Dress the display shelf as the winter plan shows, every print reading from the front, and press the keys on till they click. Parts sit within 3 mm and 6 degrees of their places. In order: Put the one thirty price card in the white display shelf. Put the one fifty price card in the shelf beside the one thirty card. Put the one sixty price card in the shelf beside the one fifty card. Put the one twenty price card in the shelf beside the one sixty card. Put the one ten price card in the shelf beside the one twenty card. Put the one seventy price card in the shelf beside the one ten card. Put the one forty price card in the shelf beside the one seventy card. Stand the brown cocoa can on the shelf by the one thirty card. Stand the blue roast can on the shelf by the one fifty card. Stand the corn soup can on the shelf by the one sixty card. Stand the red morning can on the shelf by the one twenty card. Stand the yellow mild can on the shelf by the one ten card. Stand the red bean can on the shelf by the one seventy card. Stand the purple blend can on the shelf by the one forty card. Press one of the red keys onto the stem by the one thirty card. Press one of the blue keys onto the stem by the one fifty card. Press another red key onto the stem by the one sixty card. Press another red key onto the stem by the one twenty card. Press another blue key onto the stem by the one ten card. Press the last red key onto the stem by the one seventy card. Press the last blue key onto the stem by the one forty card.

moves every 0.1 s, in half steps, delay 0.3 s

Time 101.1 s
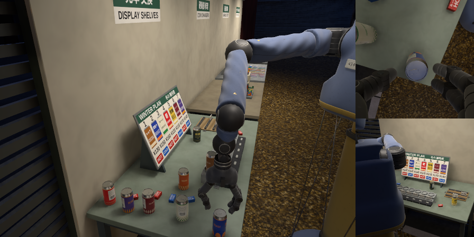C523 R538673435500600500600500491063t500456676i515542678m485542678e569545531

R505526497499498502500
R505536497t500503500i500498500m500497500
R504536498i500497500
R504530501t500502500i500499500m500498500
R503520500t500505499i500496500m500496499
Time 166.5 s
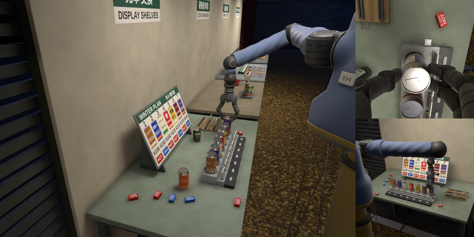C523 R580664633500600501594500466042t500467676i515531678m485531678e677532649

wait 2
R500502497
R500506497
R500506497
R498506499
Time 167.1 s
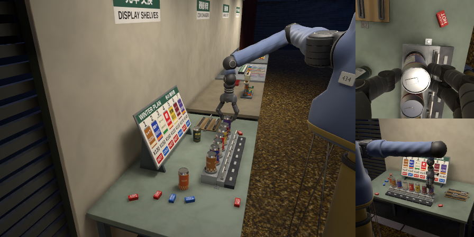C523 R580664633500600501594500466042t500467676i515531678m485531678e676532649

R498508499
R500510497
R500508497
R500508497
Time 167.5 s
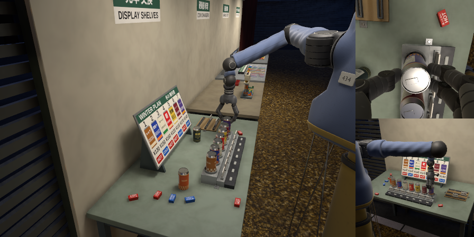C523 R580667633500600501594500466042t500467676i515531678m485531678e675533649

R500506497t500506499i500495499m500495499
R500502497t500501500i500499500m500499500
Rt500499500i500501500m500501500
Rt500498500i500503500m500503500
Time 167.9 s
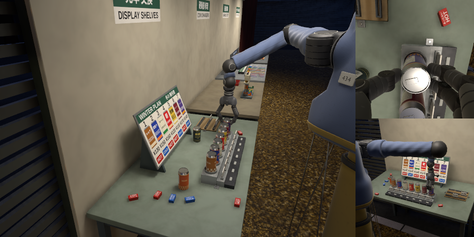C523 R580669633500600501594500466042t500467676i515531678m485531678e674533649

Rt500497500i500504500m500504500
Rt500495500i500505500m500506500
Ri500504500
hold
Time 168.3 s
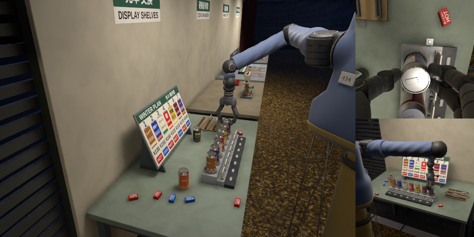C523 R580669633500600501594500466047t500464676i515534678m485534678e674533649

hold
Ri500501500
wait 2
R500480497e507510498
R500458497e515502497
R503430497e520488496
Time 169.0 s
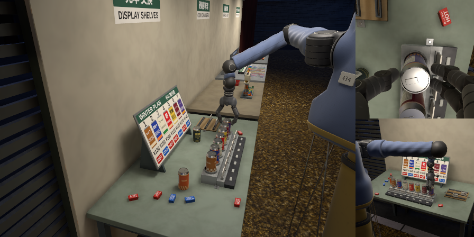C523 R580669633500600501594500466056t500460676i515538678m485538678e674533649

R503410497e522474495
R503424497e504462495
R501450498e490450497
Re490468499
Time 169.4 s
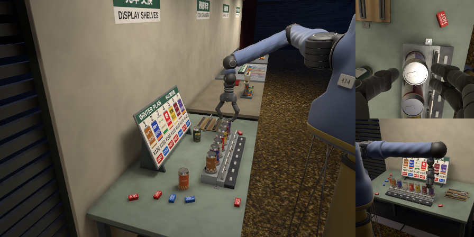C523 R580658633500600501594501466056t500460676i515538678m485538678e680531648

hold
R498502499
hold
hold
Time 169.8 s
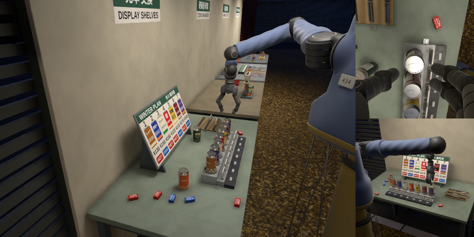C523 R580649633500600501594500466056t500460676i515538678m485538678e679524647

hold
hold
B500501500
B494507500
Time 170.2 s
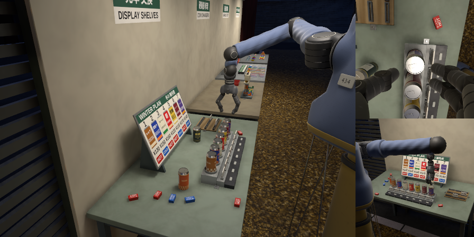C523 R580650633500600501594500466056t500460676i515538678m485538678e679524647

B485518500
B475529500
B469536500
B467539500
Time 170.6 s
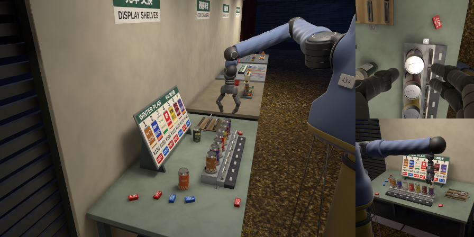C523 R581651632501600500594500466056t500460676i515538678m485538678e683524645

B468537500
B474530500
B483520500
hold
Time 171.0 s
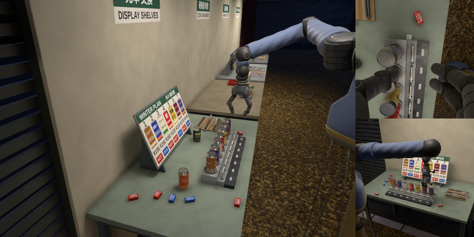C523 R602649620500600501594500466056t500460676i515538678m485539678e702523635

hold
hold
hold
hold
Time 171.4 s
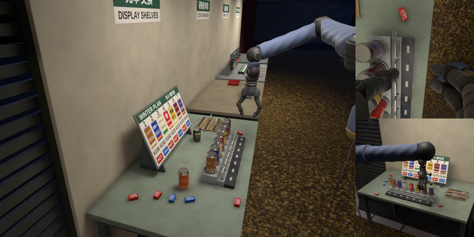C523 R609650617500600501594500466056t500460676i515538678m485539678e706524632

R490494481e468486504
R465500470500496500500e438472508
R432506450500494500500e413494513
R408508432500492500500e390522514
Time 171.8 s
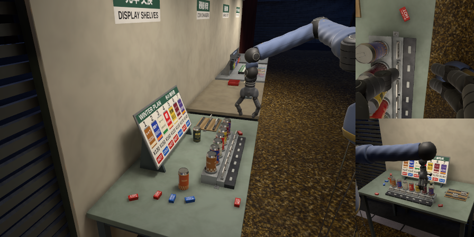C523 R608650617500600501594500466056t500460676i515538678m485539678e705522632

R397508420500488500500e379534513
R397506415500488500500e371536506
R398504413500486500500e371538500
R399504414502484501500e372540493
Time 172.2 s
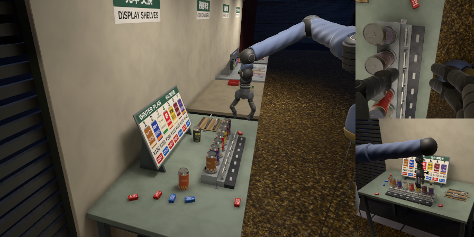C523 R592652605500600500596500471056t500460676i515538678m485539678e683524634

R399506414502484501500e374542487
R398506416500484500500
R398506416500484500500
R397506417500482503500
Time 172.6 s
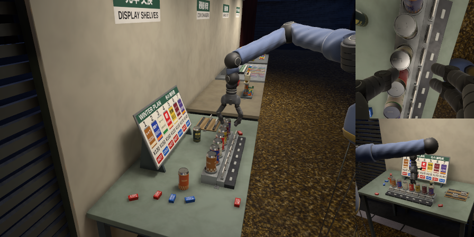C523 R569654586500600501598500482056t500460676i515538678m485539678e654533633

R400506417500482503500
R404504418502482501500
R415502427502484501500
R425502436499486502500e419518460
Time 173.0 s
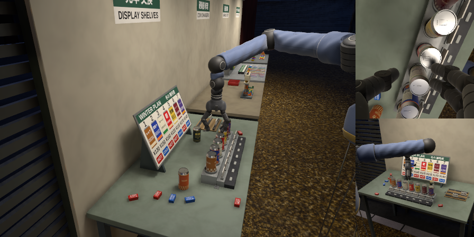C523 R545656567500600500600500495056t500460676i515538678m485539678e626542625

R430502440499486502500e424510456
R416502432500484503500
R404508421502482501500
R398510416502480501500
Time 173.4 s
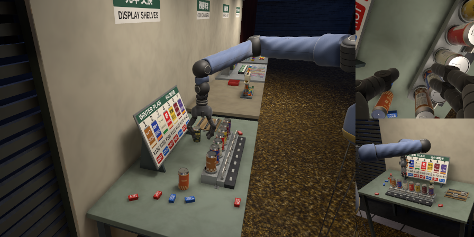C523 R526657552501600500600499507056t500460676i515538678m485539678e606547615

R398512416500480503500e405522417
R400512417500482503500e409516412
R403512417500482503500
R403516417500482503500
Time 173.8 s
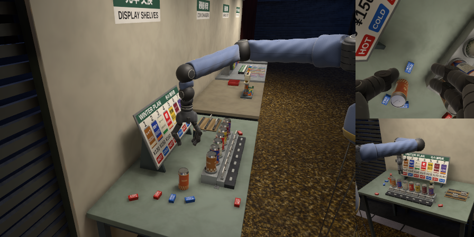C523 R504660535501600500598499521056t500460676i515538678m485539678e584552597

R401520419500484503500e412494388
R401526419500484503500e411468377
R401524421502484504500e423478371
R409530425502486504500
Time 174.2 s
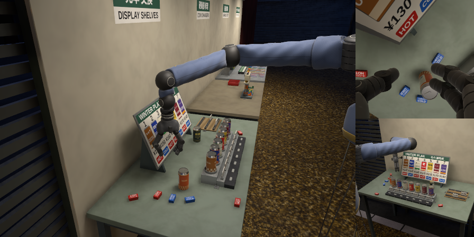C523 R481665516501600499594499535056t500460676i515538678m485539678e564554574

R415540430500488503500
R424552438500490503500
R432556444500490503500
R450560457500492503500
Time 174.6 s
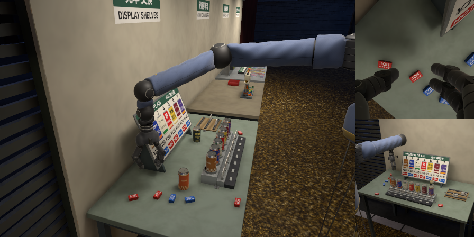C523 R459672499501600500589499545056t500460676i515538678m485539678e548553545

R471560473502494504500
R486548488
R498532499
R505516504
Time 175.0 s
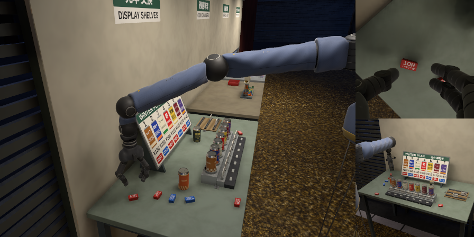C523 R445685488501600500586499552056t500460676i515538678m485539678e542562519

R507504501499500502500
R506498500
hold
hold
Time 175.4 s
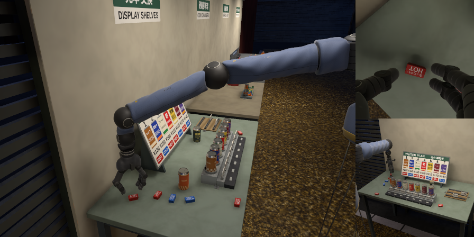C523 R444692487500600500585500552056t500460676i515538678m485539678e542566517

hold
hold
R509494502
R510494503
